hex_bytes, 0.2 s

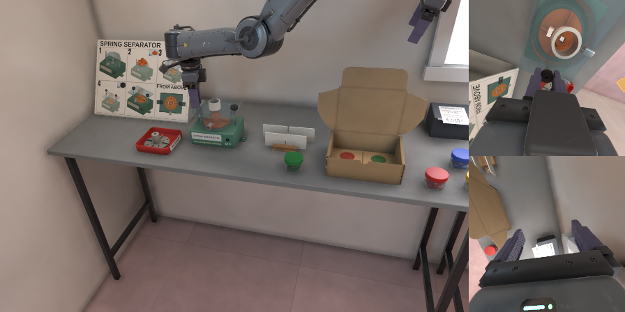R 512 362 1121, -22 94 26, 34 -17 92, 94. L -172 563 1143, 0 100 0, -7 0 -100, 24. Base. Camera 697, -4 57 82, 100 7 0

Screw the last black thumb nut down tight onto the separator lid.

8008008008008008000007FB802800800800800946800800800
